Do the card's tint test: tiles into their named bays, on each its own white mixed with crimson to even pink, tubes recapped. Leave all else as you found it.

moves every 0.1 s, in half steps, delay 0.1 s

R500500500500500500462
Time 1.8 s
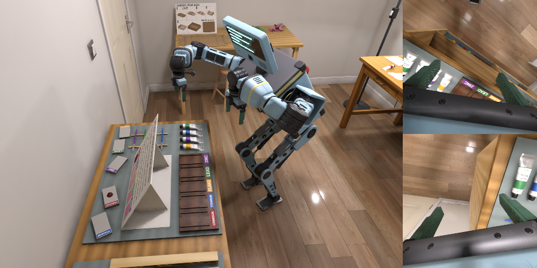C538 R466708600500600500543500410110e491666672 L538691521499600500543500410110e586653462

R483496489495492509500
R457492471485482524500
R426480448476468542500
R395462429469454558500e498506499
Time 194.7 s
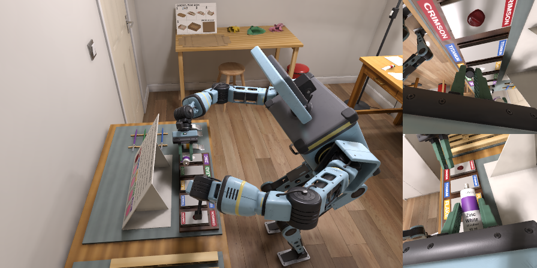C538 R480708462505561421400500493033e524684567 L497716424498582557405480526017e571665369

L476478537535448458500e484512512
L476478535536452452500
L476478535538454450500
L476480535538456450500
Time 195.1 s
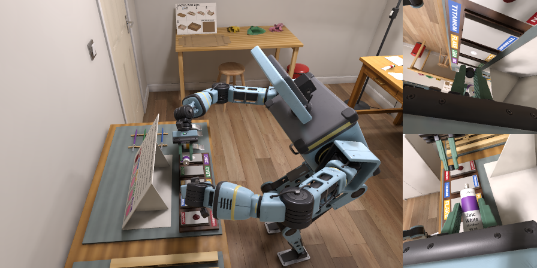C538 R480708462505561421400500493033e524684567 L491711432498565576402513486017e568668371

L476476535536460446500
L476476533537466442500
L476476533537470440500
L476476533537472440500
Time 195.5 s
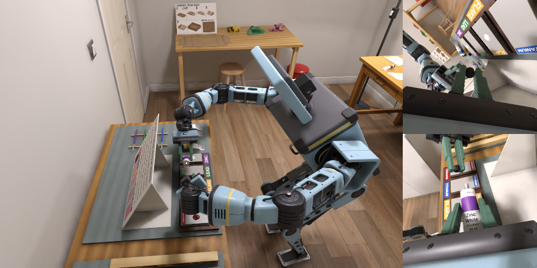C538 R480708462505561421400500493033e524684567 L486706440497542591424557471017e564674374

L478478536534478446500
L480484534530482453500
L486492531520488470500
L493500525507494489500
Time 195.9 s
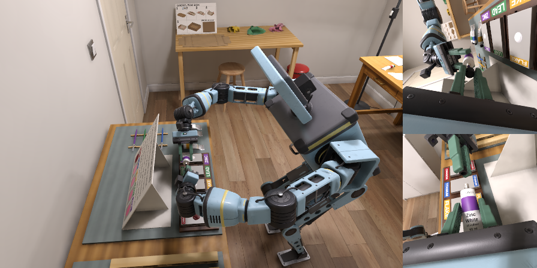C538 R480708462505561421400500493033e524684567 L481702448494520598458588479017e560680379

L498502516502498498500
hold
hold
L500500498
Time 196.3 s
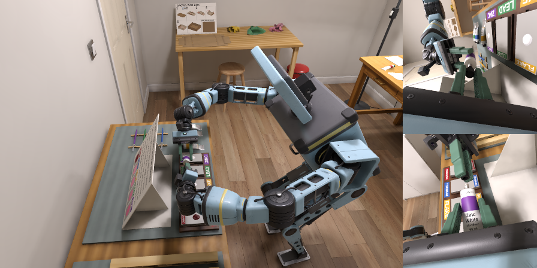C538 R480708462505561421400500493033e524684567 L481702450493519598459589480017e560681380

hold
L499502506
L498502514
L500504516
L498504514
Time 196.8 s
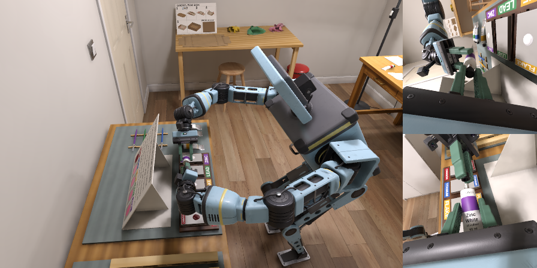C538 R480708462505561421400500493033e524684567 L481703451493519598459589480017e559681380

L498504514
L499502512
L499500508
L499500506
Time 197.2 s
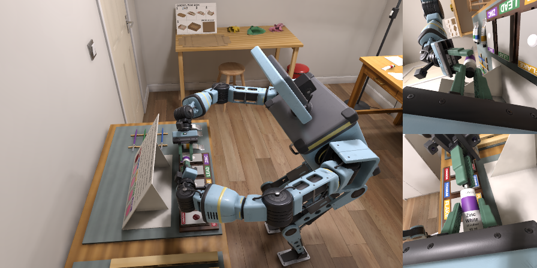C538 R480708462505561421400500493033e524684567 L481703454493519598459589480017e558681381

hold
L500500502499502508500
L502500502497510548500e502502498
L502500502494518590500
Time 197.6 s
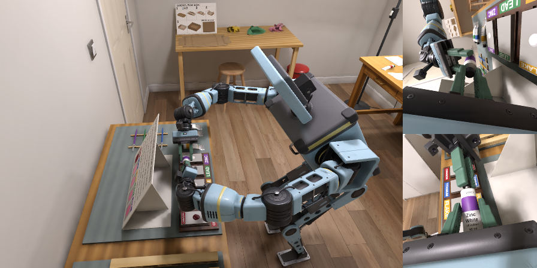C538 R480708462505561421400500493033e524684567 L481703455493520598452585480017e558681382

L500500502493522610500
L500500502493522614500
L500500500493522612500
L500500500493522612500
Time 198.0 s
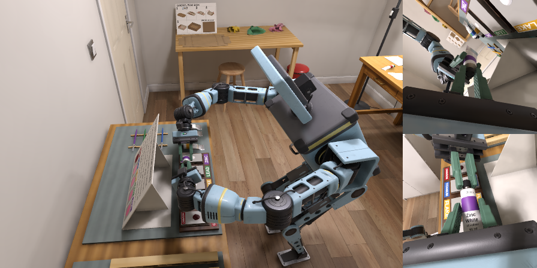C538 R480708463505561421400500493033e524684567 L481703455493519598406532487017e559685381

L500500502491522614500
L500500502491522614500e500516500
L500500502493524614500
L498500500493524614500
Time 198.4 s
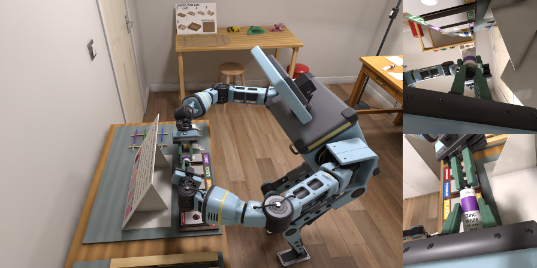C538 R480708462505561421400500493033e524684567 L481703455493520598420441507017e559691381

L498500500493522614500
L498500502493522616500
L500500502493522614500
L500498502493522612500e502516502
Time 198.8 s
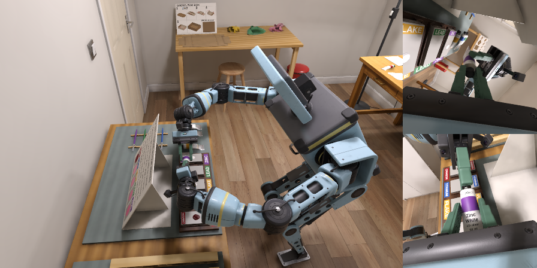C538 R480708462505561421400500493033e524684567 L481704455494520598495402519017e559697382

L500500502493522614500
L500498502493524616500
L500500502493524614500
L498500502493522614500
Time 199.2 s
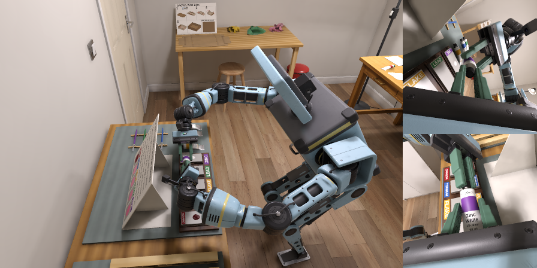C538 R480708462505561421400500493033e524684567 L481703455493520598565427519017e559699383

L500500500493522614500
L500500500493524612500e499514508
L498500502493524614497
L498500502493522614500
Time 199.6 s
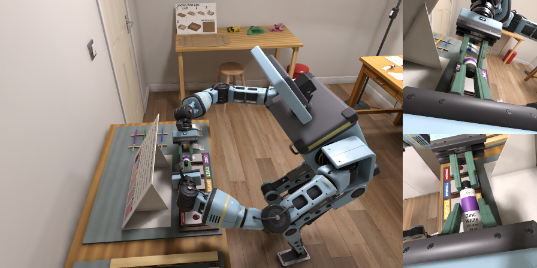C538 R480708462505561421400500493033e524684567 L481704455494520598600503506017e559704385

L500500502493522614500
L500498500493522614500
L498498502493524616500
L498500502492522606500
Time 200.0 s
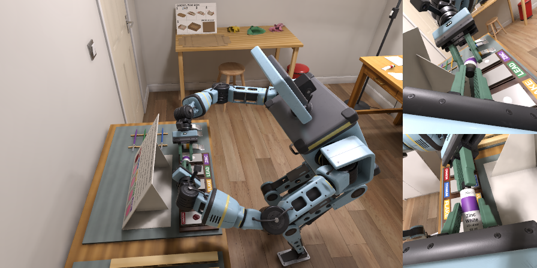C538 R480708462505561421400500493033e524684567 L481704455493519598554583487017e559708388

L498500502496512566500
L500500500499504524500
hold
hold
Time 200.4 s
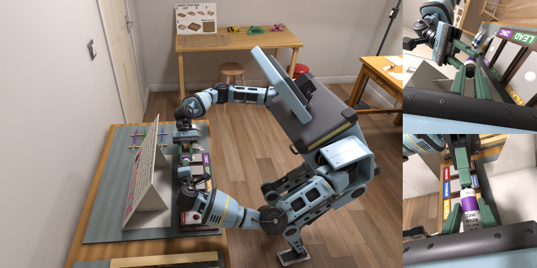C538 R480708462505561421400500493033e524684567 L481704455494519598515597482017e559709389

L498498500500498498506
hold
L500500500501498492500
L500502500503490454500e501490492
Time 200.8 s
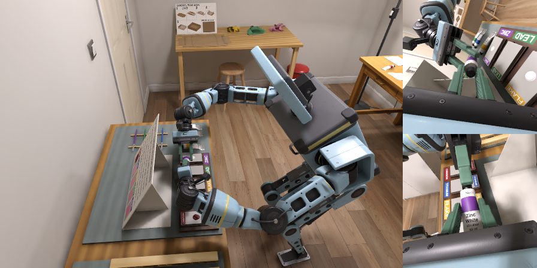C538 R480708462505561421400500493033e524684567 L481703455493520598516597482023e559709388

L500500500506482410500
L500500500509478390500
L500502500509476386500
L500500500507476384500
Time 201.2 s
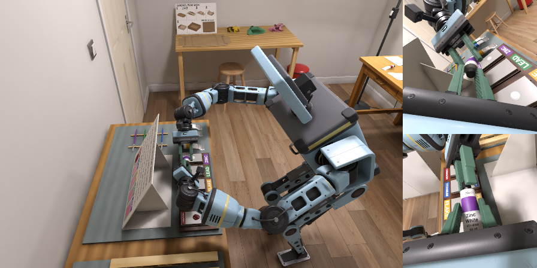C538 R480708462505561421400500493033e524684567 L481703455493519598566574490023e559707387

L502500500507478384500
L500500500507476386500e499478488
L500500500507476388500
L500500500509476388500
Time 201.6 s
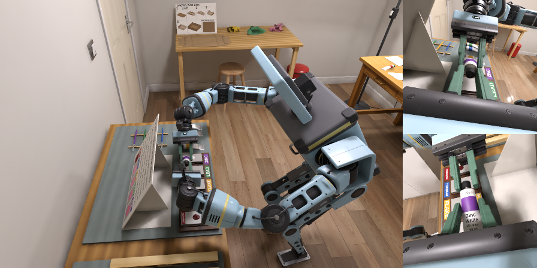C538 R480708462505561421400500493033e524684567 L480703455493520598600497507023e559703385

L500500500509476386500
L502500500507478386500
L500500500507478386500
L500500500507476386500e499474492
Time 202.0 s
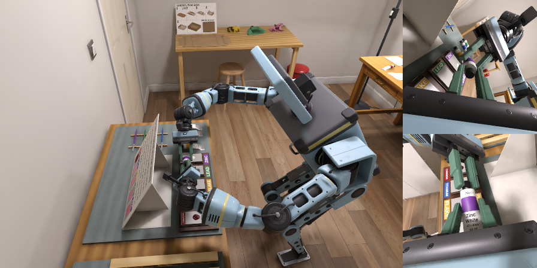C538 R480708462505561421400500493033e524684567 L481703455493519598561423519023e559700383

L500500500507476386500
L500500498507476386500
L500500500509476384500
L500500500509476386500
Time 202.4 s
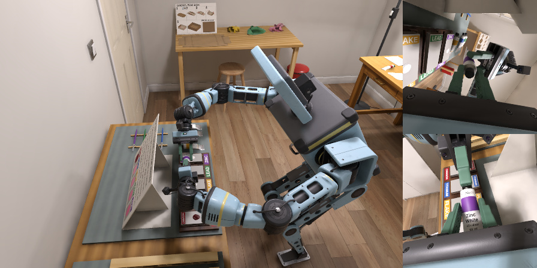C538 R480708462505561421400500493033e524684567 L481704455493520598478404518023e559695382

L502500500507478386500
L500500500507478386500e498470500
L500500500507478388500
L500500500507476388500
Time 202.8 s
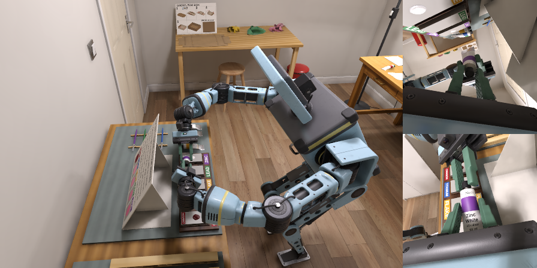C538 R480708462505561421400500493033e524684567 L481704455493519598411454503023e559690381

L500500500507476386500
L500500500509478384500
L500500500509478386500
L500500500507478386500
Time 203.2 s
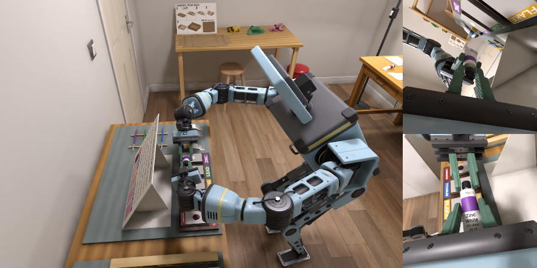C538 R480708462505561421400500493033e524684567 L480703455493519598408537486023e559685381

L502500500506478394500
L502500500504486434500
L500500500
hold
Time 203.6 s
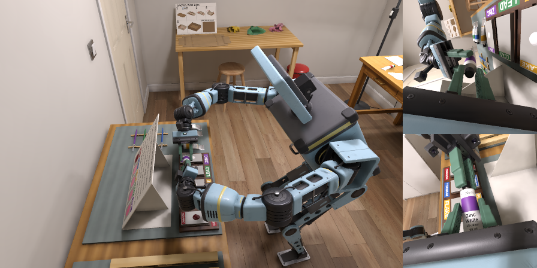C538 R480708462505561421400500493033e524684567 L481704455493520598458588479023e558681381

hold
L500500500500500500497
L500500500500500500496
hold
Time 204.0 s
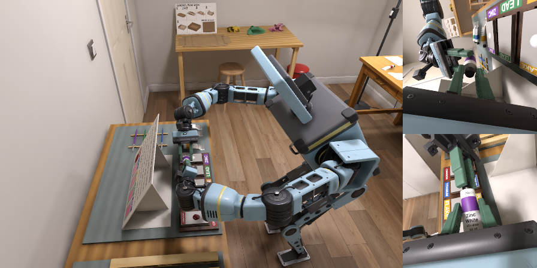C538 R480708462505561421400500493033e524684567 L481703455493520598459589479020e558681382

L500500500500500500497
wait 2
L500500500499502508500
L500500500497510548500e502504498
L500500500495520592500
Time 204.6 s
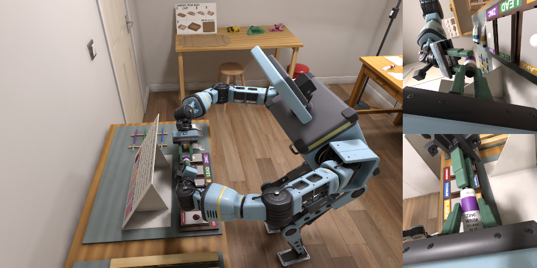C538 R480708462505561421400500493033e524684567 L480703455493520598457588479017e558681382

L500500500493524612500
L500500500493522616500
L500500500493522618500
L500500500491524616500e504518498
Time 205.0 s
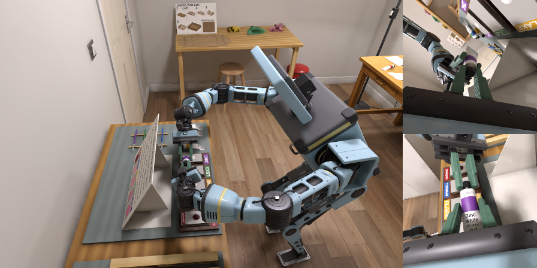C538 R480708462505561421400500493033e524684567 L481703455493519598406531487017e559686381

L500500500491524616500
L500500500493522616500
L498500500493522616500
L498500500493524616500
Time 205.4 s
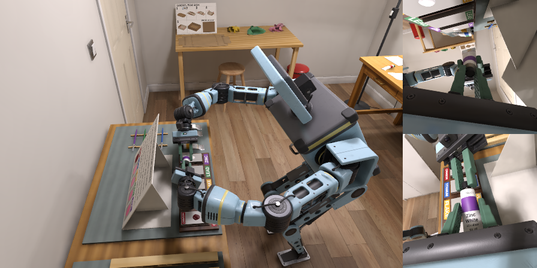C538 R480708462505561421400500493033e524684567 L481703455493520598415447505017e559691381

L498500500493524618500e500518504
L500500500493522616500
L500498500493522616500
L498498500493524616500
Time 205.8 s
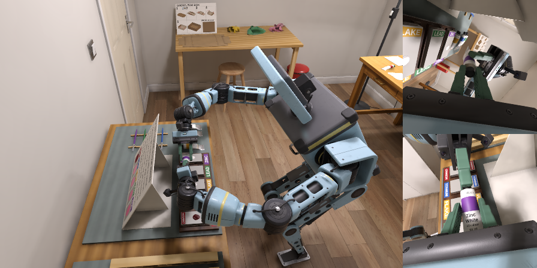C538 R480708462505561421400500494033e524684567 L481704455493520598488403519017e559695382

L498500500493524616500
L498500500493524616500
L500500500493522616500
L500498500493522616496e502514502
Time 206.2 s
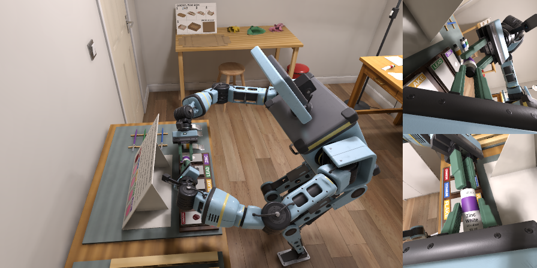C538 R480708462505561421400500494033e524684567 L481704455494520598569430519017e559700383

L500500500493524616509
L500500500493524616497
L500502500493524616509
L500500500491524616500
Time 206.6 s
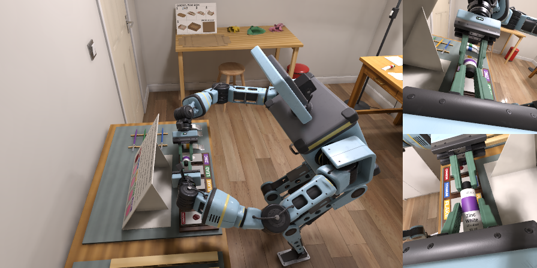C538 R480708462505561421400500493033e524684567 L481704455493519598599510505017e559704385

L498498500491524618509
L498498500494522608500
L498500500496512568500
L500500500499504526500
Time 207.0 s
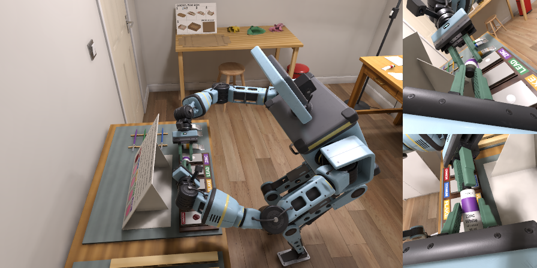C538 R480708462505561421400500494033e524684567 L481704455494520598558580487018e559708388

hold
L500498502
hold
hold
L500500500498508538500
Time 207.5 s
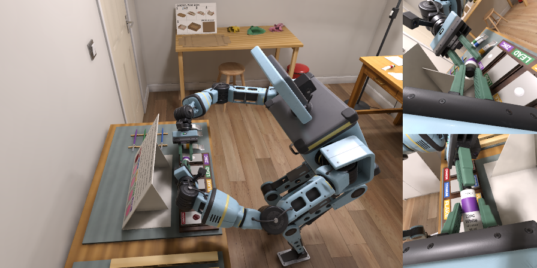C538 R480708462505561421400500493033e524684567 L481704455493520598548586486018e559708388

L500500500496514570510
L500500500498510552505e500502500
hold
hold
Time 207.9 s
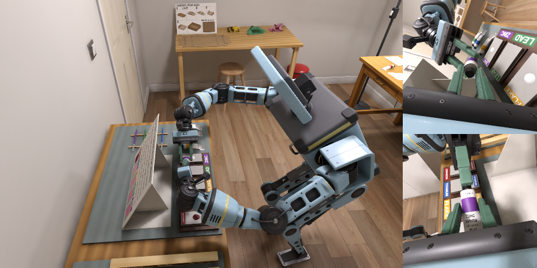C538 R480708462505561421400500493033e524684567 L481704456494519598517597482023e559709388

L500500500501498492500
L500500500503490452500
L500500500506482410500
L500500500507478390500
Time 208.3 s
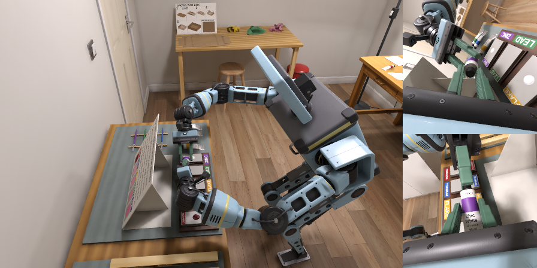C538 R480708462505561421400500493033e524684567 L481704455493519598531594484023e559708388

L500500500507476386500
L500500500507476386500
L500500500507476386500
L500500500509476386500
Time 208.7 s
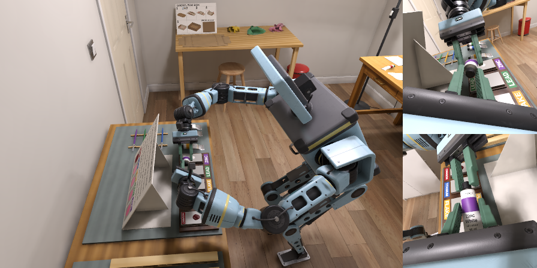C538 R480708462505561421400500493033e524684567 L481703455493520598592539498023e559705386

L500500500509476386500e499478488
L500502500507478386500
L500500498507476386500
L502500500509476386500
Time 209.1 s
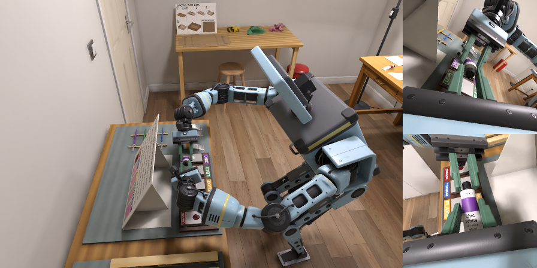C538 R480708462505561421400500493033e524684567 L480704455493520598589457515023e559701384

L500500500509476386500
L500500500507478386500
L500500500507478386500
L500500500507476386500
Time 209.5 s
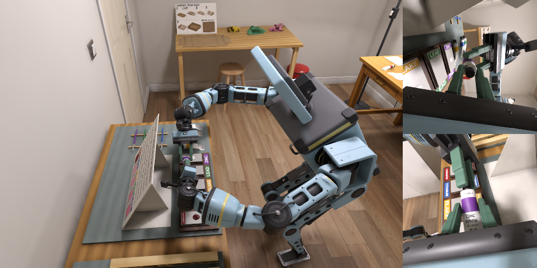C538 R480708462505561421400500493033e524684567 L481703455493519598522405520023e559698382

L500500500507476386500e499472494
L500500500507476386500
L500500500509476386500
L500500500509478386500
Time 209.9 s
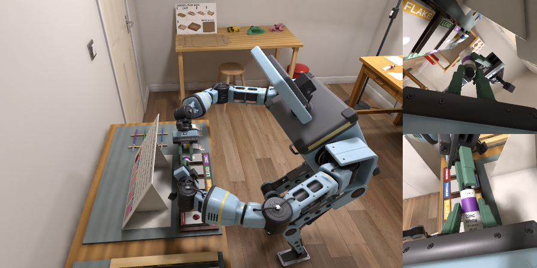C538 R480708462505561421400500493033e524684567 L480704456493520598439421511023e559692381

L500500500507478386500
L500498500507478386500
L502500500507476386500
L502502500507478388500e498472502
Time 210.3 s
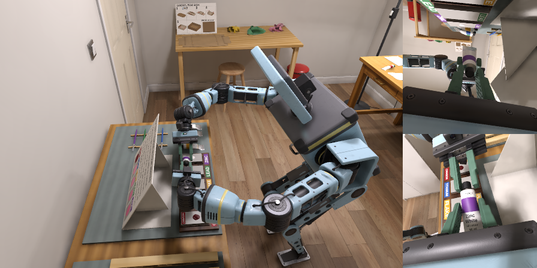C538 R480708462505561421400500493033e524684567 L480703456493519598400496494023e559688381

L500500500509478388500
L500500500507476386500
L500500500506478394500
L500500500506488434500
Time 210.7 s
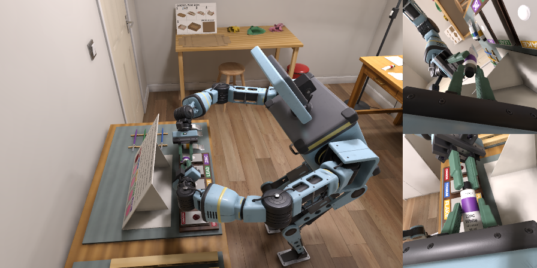C538 R480708462505561421400500493033e524684567 L481704456493519598434572481023e558682381

L500500500503496476500
hold
hold
L500500500500500500497
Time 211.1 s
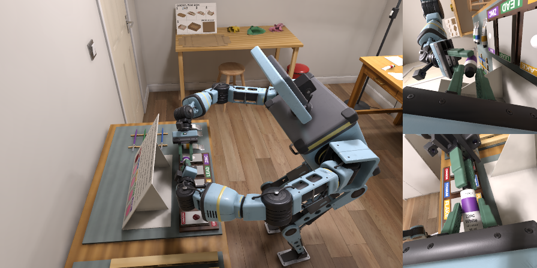C538 R480708462505561421400500493033e524684567 L481703455493519598459589480023e558681382

L500500500500500500496
hold
L500500500500500500497
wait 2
L500500500499502508500
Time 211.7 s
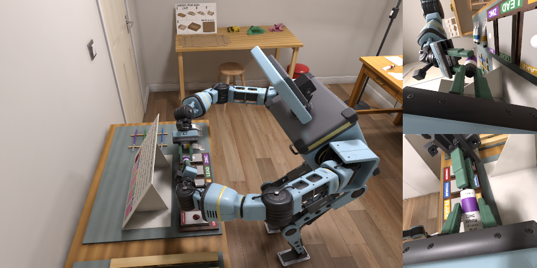C538 R480708462505561421400500493033e524684567 L481703455493519598459589480018e558681382

L500500500496510550500
L500500500494518592500
L500500500493522612500
L500500500493524616497e502518498
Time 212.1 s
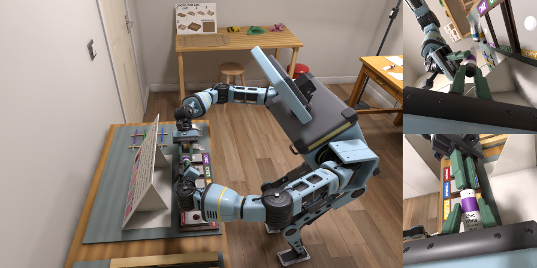C538 R480708462505561421400500493033e524684567 L480704455493520598429568481017e558683381

L500500502493524616509
L500498502491524616500
L500500500493524618500
L500500500493522618500
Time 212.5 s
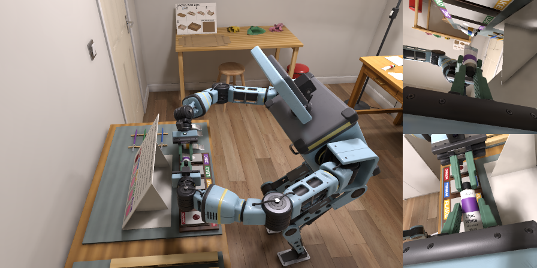C538 R480708462505561421400500493033e524684567 L481703456494520598401489496017e559688381

L498502500493522616500
L498500500493522616500
L500500500493524618500
L500498500493524618500e502516502
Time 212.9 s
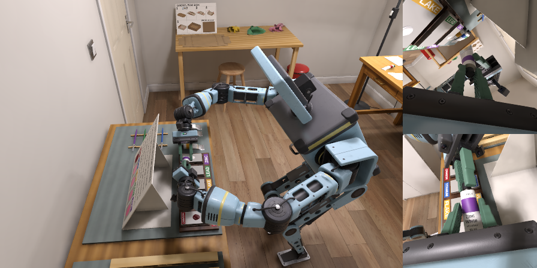C538 R480708462505561421400500493033e524684567 L480704455493520598446417513018e559694382

L500498502493524618500
L500498502493524616500
L500500502493524616500
L500498500495524616500
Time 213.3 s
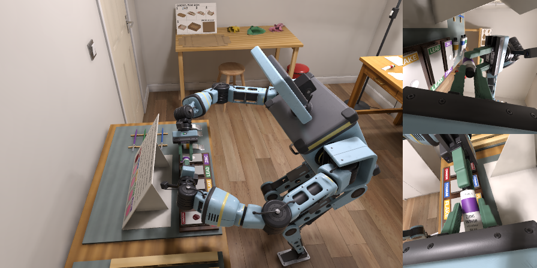C538 R480708462505561421400500493033e524684567 L481704456494520598532408521018e559698382

L500500500495524616500
L500500500493524616500
L500500502493524616500e499512506
L500500502493524616500
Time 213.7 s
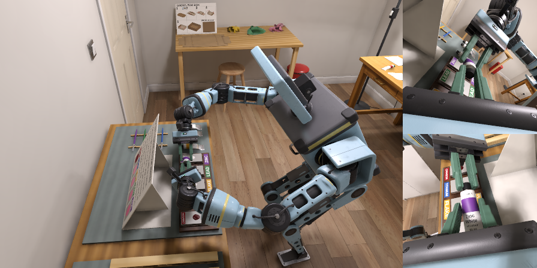C538 R480708462505561421400500493033e524684567 L481704455493520598593467513018e559703384

L500500500493522616500
L500500500493522616500
L498500500491524618500
R502500500500500498497 L498498500491522610500
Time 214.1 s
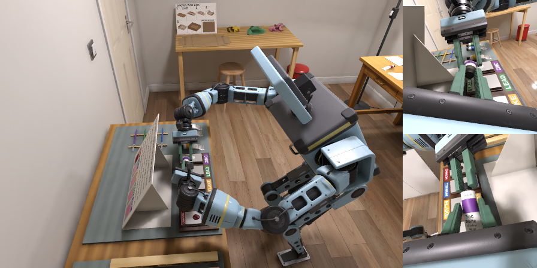C538 R480708462505561421400500493032e524684567 L481704456493519598586551496018e559706386

L498498502496512568500
R502502498502500500497 L498498502501504524500
hold
hold
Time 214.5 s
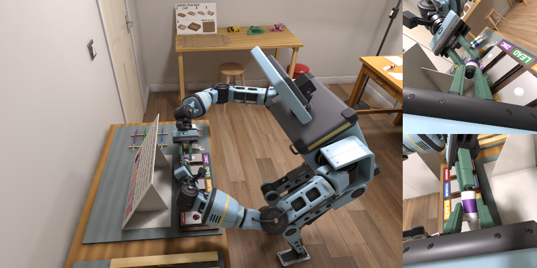C538 R480708463505562421400500494028e524684567 L481704456493520598548587486018e559708388

hold
hold
L500498502498506538500
L500498502496514570510
L500496502498510552504
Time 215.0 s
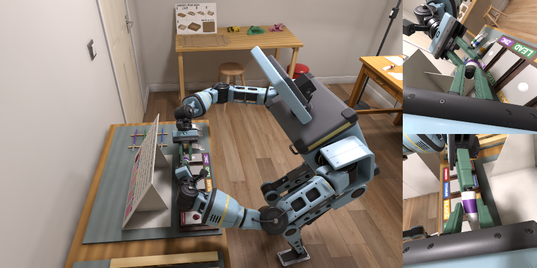C538 R480708462504562422400500494027e524683567 L481704456493520598531594483021e559709388

R500500500500500500497 L500500500499502510500
L500500498503490454497
R500500500500500500497 L500500500506482410500e501484490
L500500500509478390500
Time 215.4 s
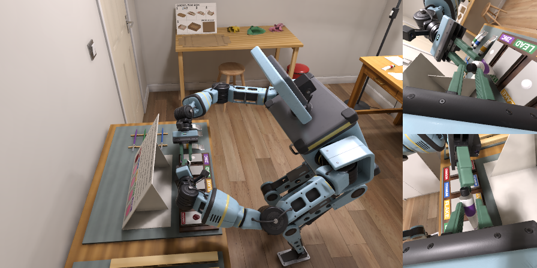C538 R480708462505562422400500494021e523683567 L481704456493520598539591485023e559709388

R500502500500500500497 L500500500508478392500
L500502500504486434497
R500500502500500500497 L500500500501496478500
hold
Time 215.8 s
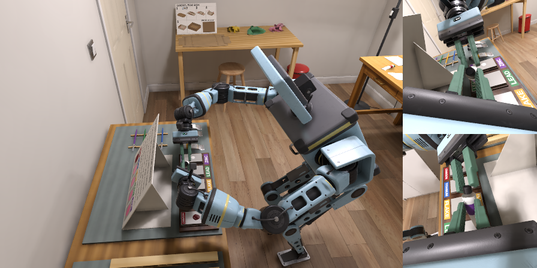C538 R480708462505562422400500494015e524684567 L481704456493520598585552495022e559706386

R500498500500500500497
R500500500 L500500500500500500500
R500500500500500500497
hold
